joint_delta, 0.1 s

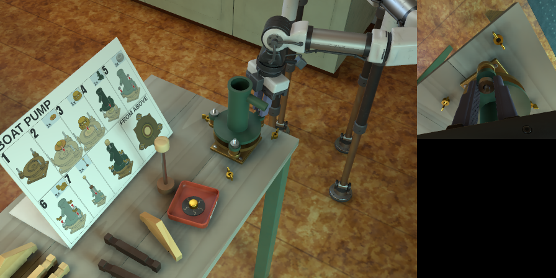R joints -45 89 93 132 99 84 133, 596 -144 858, 10 -7 -99, 65 76 1, 21. Torso joints 622. Camera 1557 1 1787, -65 -19 -74, -29 96 0

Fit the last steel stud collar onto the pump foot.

R500496509499509496500479
